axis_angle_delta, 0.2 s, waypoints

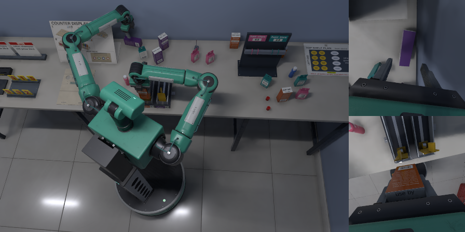R 317 124 236, 0 -1 -100, 45 -89 1, 57. L 674 516 147, 11 4 -99, 95 28 12, 69. Base. Camera -192 -545 1658, 30 27 -91, 56 -83 -6

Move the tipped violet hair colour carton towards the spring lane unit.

right position: -0.6 0.8 -4.0; rotation: 0.41 0.13 0.90 0.8; gripper: 5.4
left position: 0.0 0.0 -1.4; rotation: 0.00 -0.43 0.90 0.3
base: 0.0 0.0 0.0
